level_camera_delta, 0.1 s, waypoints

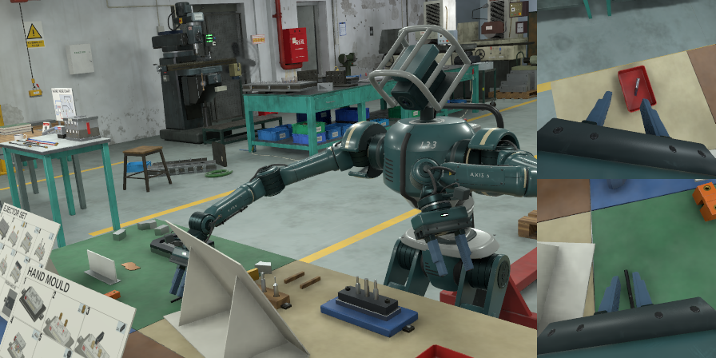R -320 677 1574, -39 82 -41, -73 0 68, 22. L 346 489 1149, 15 85 -51, -96 0 -27, 50. Base. Camera 703, -2 23 97, 100 9 0

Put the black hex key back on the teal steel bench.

R518455516500500499500 L501499500500500500500 B500500500
